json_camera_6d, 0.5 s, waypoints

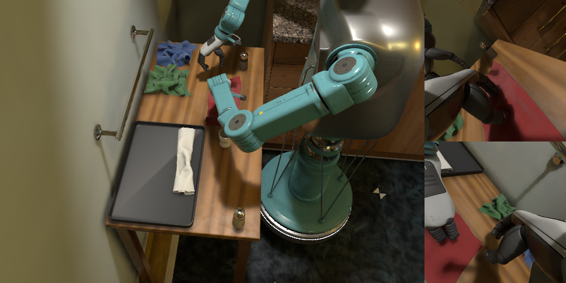R 5 -301 1494, 18 57 80, -98 17 10, 40, tips 15 19 125, 21 75 126, 4 74 126. L 48 -161 1473, 0 57 82, -10 82 -56, 50, tips 15 -15 125, 21 -79 125, 4 -80 125. Base. Camera 1107, 0 -59 -81
{"right": {"position": [0.005, -0.301, 1.494], "rotation": [0.078, 0.806, -0.587, -0.981, 0.165, 0.097], "gripper": 0.040, "thumb": [0.015, 0.019, 0.125], "index": [0.021, 0.075, 0.126], "middle": [0.004, 0.074, 0.126]}, "left": {"position": [0.048, -0.161, 1.473], "rotation": [0.995, 0.080, -0.053, -0.096, 0.820, -0.565], "gripper": 0.050, "thumb": [0.015, -0.015, 0.125], "index": [0.021, -0.079, 0.125], "middle": [0.004, -0.080, 0.125]}, "base": [0.000, 0.000, 0.000]}

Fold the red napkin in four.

{"right": {"position": [0.005, -0.301, 1.494], "rotation": [0.078, 0.806, -0.587, -0.981, 0.166, 0.098], "gripper": 0.041, "thumb": [0.015, 0.019, 0.125], "index": [0.021, 0.075, 0.126], "middle": [0.004, 0.075, 0.126]}, "left": {"position": [0.048, -0.157, 1.475], "rotation": [0.995, 0.078, -0.054, -0.095, 0.821, -0.563], "gripper": 0.031, "thumb": [0.016, -0.029, 0.123], "index": [0.021, -0.069, 0.124], "middle": [0.004, -0.074, 0.124]}, "base": [0.000, 0.000, 0.000]}
